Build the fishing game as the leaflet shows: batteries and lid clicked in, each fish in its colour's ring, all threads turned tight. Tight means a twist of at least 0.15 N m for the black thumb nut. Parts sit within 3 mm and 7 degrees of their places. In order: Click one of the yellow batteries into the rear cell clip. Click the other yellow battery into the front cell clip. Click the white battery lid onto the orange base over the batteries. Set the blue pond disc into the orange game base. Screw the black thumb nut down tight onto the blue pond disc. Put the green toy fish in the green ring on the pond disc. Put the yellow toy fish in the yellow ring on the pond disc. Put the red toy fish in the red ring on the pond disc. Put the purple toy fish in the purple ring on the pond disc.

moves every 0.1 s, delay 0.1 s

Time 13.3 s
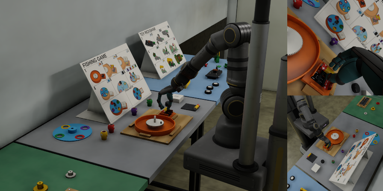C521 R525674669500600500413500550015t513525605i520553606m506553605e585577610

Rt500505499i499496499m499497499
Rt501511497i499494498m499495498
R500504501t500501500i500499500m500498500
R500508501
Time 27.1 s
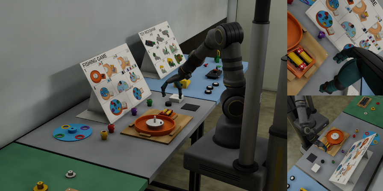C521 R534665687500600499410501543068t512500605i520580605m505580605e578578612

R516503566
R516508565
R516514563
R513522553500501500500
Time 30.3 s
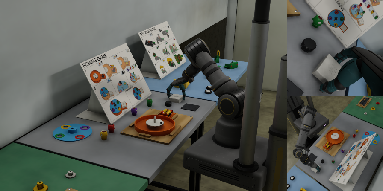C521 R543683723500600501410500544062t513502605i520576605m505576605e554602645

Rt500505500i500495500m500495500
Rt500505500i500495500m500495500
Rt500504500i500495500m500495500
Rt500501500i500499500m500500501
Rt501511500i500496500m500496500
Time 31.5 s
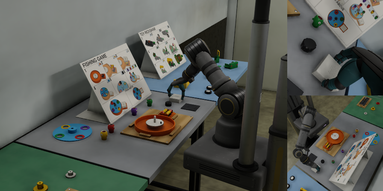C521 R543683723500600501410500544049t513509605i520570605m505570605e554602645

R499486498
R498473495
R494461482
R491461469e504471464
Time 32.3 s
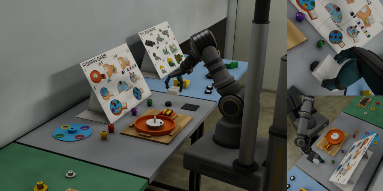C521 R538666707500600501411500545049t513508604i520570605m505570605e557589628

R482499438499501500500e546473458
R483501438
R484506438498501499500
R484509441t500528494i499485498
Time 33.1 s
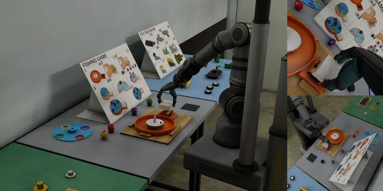C521 R527671668500600501411500546049t511508604i520570605m505570605e593578611

hold
R500500500499500500500
R500500501
Rt503528494
hold
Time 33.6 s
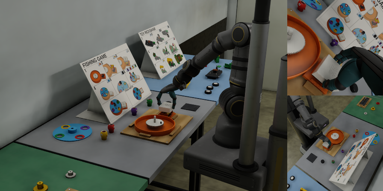C521 R526671667500600500411500546049t511508604i520570605m505570605e593578612

hold
R498502501
R497505501500501500500
R497508501500501499500
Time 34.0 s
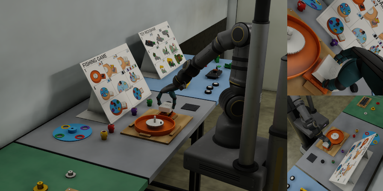C521 R526672668500600500411500546049t512508604i520570605m505570605e592577612

R498509501499501498500
R499509501498500496500
R499508501498500496500
R499507501498500496500
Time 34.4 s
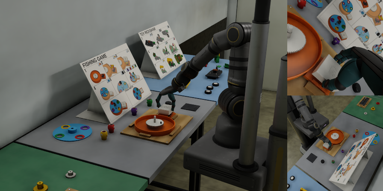C521 R526674668503600499412503547049t512508604i520570605m505570605e588577612

R499505500
R500504500
R500503501500500499500
R499502501
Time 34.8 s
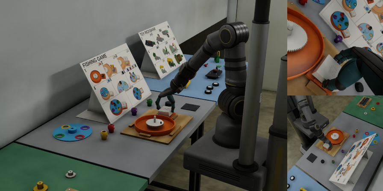C521 R526676668506600497412507547049t512508604i520570605m505570605e582577611

R498501501
R498500501500500501500
hold
R499501501501500503500
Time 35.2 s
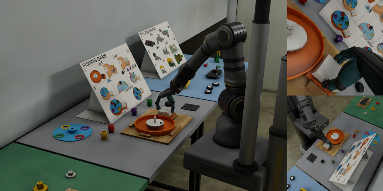C521 R525677668506600497412507547049t512508604i520570605m505570605e579577610

R500502500502500504500
R501503500502500504500
R502504499502500504500
R502506500
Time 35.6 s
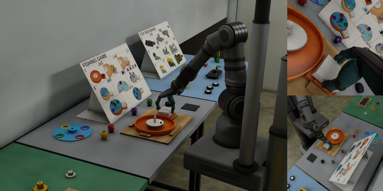C521 R525677668502600499412502547049t512507604i520569605m505569605e581577610

R502507500
R501507500
hold
hold
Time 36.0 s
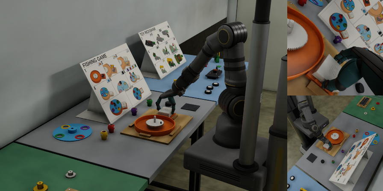C521 R525678668500600501412499547049t512507604i520569605m505569605e580577610

hold
R501502499t502523497i499490499m500490498
R501499499t501508500i500497500m500497500
Rt500499500i500501500m500501500
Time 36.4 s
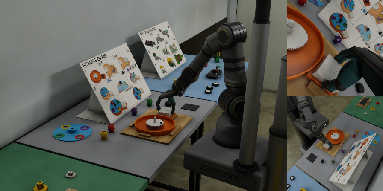C521 R525678668500600501412500547049t512507604i520568605m505569605e580577610

Rt500499500i500501500m500501500
R501500500t500498500i500501500m500501500
Rt500498500i500502500m500502500
Rt500495500i500505500m500505500
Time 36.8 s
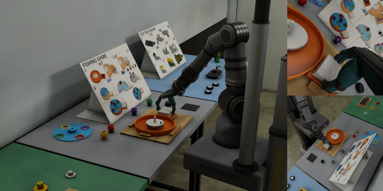C521 R526678668500600500412500547054t512504604i520571605m505571605e582577611

Rt501494500i500508500m500509500
R500497500t501496500i500506500m500506500
R499487500t501499500i500503500m500502500
R497477500
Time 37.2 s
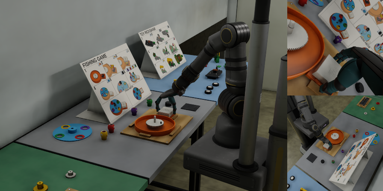C521 R526677667500600500412500547067t513499604i520578605m505579605e583577611

R484471496500498500500
R467472490500497500500t500501500
R450480483500495500500
R441488479500494500500
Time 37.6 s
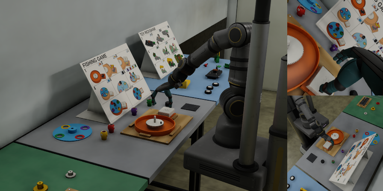C521 R519668665500600500411500545066t513500604i520579605m505578605e589577610

R437494477500493500500
R436497477500493500500
R436499478500493501500
R437500478499493501500
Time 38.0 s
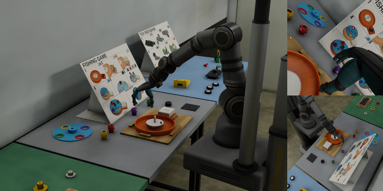C521 R497666658501600500407501538066t513500604i520579605m505578605e576578609

R437500478500493501500
R437500477500492501500
R436500477500492501500
R436500478500493501500
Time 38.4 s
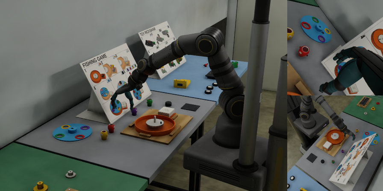C521 R474666650501600500404501529066t513500604i520579605m505578605e559583606

R436500479500493501500
R436500479500493501500
R437501479500493501500
R437502479500493501500
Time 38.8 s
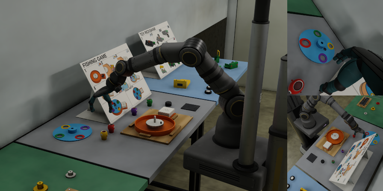C521 R452666643501600500402501521066t513500604i520579605m505578605e544592604

R438507480500493501500
R440513481500493501500
R452522484500494502500
R466528489
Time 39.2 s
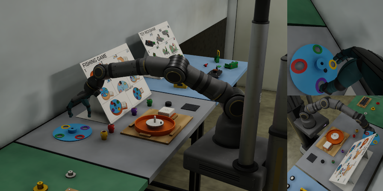C521 R430669635502600500401502513066t513500604i520579605m505578605e530609606

R482523495500498502500
hold
R498503500
hold
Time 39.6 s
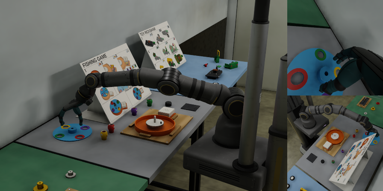C521 R423676633500600500401500510066t513500604i520579605m505578605e524622610

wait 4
R501499502
hold
hold
hold
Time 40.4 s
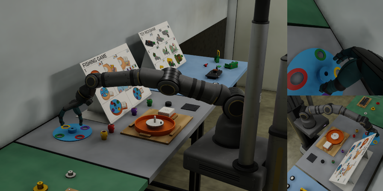C521 R423676633500600500401500510066t513500604i520579605m505578605e524622610

R501506501t500504500i500497500m500498500
R501513501t500507500i500494500m500495500
R501517501i500494500m500495500
R501516500t500502500i500499500m500498500
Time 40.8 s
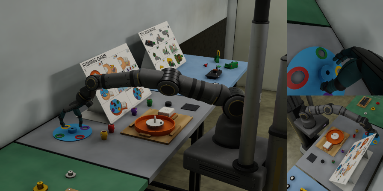C521 R424679633500600500401500510058t513505604i520574605m505575605e524622610

R501510501t500509500i500496500m500496500
Rt500501500i500498500m500498500
Rt500506500i500496500m500497500
Rt500497500i500500501m500499500
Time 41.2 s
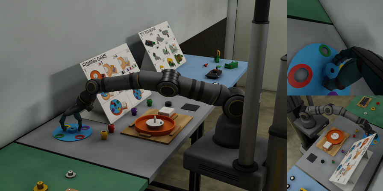C521 R424683633500600500401500510048t513511604i520570605m505571605e524624610

hold
Rt500502500i500497500m500498500
Rt500505500i500497499m500495500
Ri500497499
Rt500505500i500495500m500495500
Rt500504500i500495500m500495500
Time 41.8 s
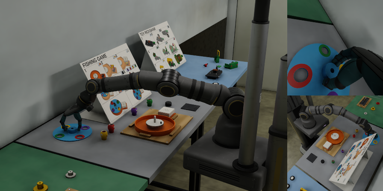C521 R424683633500600500401500510041t513513604i520568605m505566605e524624610

Rt500504500i500495500m500495500
Ri500495500m500496500
Rt500499500m500495500
Rt500503500i500499500m500499500
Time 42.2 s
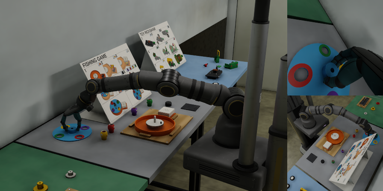C521 R424683633500600500401500510034t513515604i520562605m505562605e524624610

Rt500510498i500498499m500497499
Rt501517497i499495499m500495498
Rt501517497i499494499m500494498
Rt501516497i499492499m500492498
